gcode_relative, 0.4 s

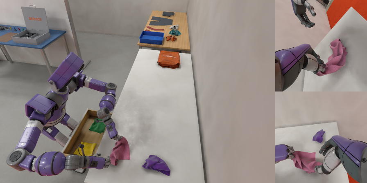R 545 -301 982, -6 67 -74, 99 -5 -12, 45, tips 15 17 124, 21 77 125, 4 77 125, -12 77 122. L 569 -114 920, 45 21 -87, -46 89 -3, 0, tips 16 -43 126, 22 -53 126, 3 -45 125, -12 -47 122. Base. Camera 864 -721 1956, -19 73 -66, 96 27 2

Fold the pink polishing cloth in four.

T1 G91 G1 X-0.2 Y-0.6 Z-0.1 A0.0 B0.0 C0.0 S44.8
T2 G91 G1 X0.1 Y0.7 Z2.2
